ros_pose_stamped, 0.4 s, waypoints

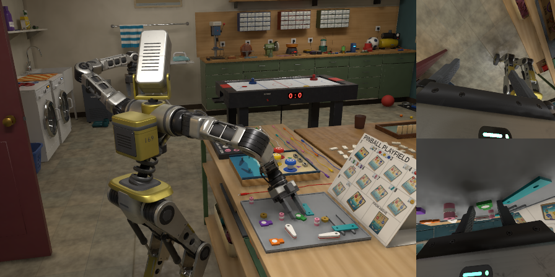R 214 -595 26, -12 -70 -71, 98 -18 0, 49. L 294 448 359, 0 0 -100, 0 -100 0, 110. Base. Camera -912 -1145 748, 71 63 -32, 65 -76 -3
right_pose: {position: {x: 0.2140, y: -0.5948, z: 0.0262}, orientation: {x: 0.708, y: 0.593, z: -0.293, w: 0.246}}
right_gripper: {position: 0.0489}
left_pose: {position: {x: 0.2937, y: 0.4479, z: 0.3590}, orientation: {x: -1.000, y: 0.000, z: 0.000, w: 0.000}}
left_gripper: {position: 0.1100}
base: {forward: 0.0000, left: 0.0000, turn_left: 0.000}

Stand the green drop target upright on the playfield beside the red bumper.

right_pose: {position: {x: 0.2135, y: -0.5953, z: 0.0264}, orientation: {x: 0.709, y: 0.593, z: -0.293, w: 0.246}}
right_gripper: {position: 0.0229}
left_pose: {position: {x: 0.2936, y: 0.4480, z: 0.3591}, orientation: {x: -1.000, y: 0.000, z: 0.000, w: 0.000}}
